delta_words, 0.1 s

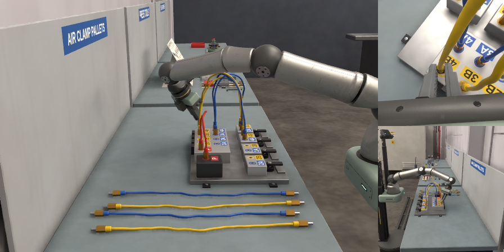R 27 441 1518, 45 82 34, 62 -1 -79, 11. Base. Camera 552, -1 30 95, 100 2 0

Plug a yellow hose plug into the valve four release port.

R down 7 near 1 tipaway 0 close 11 B500500500
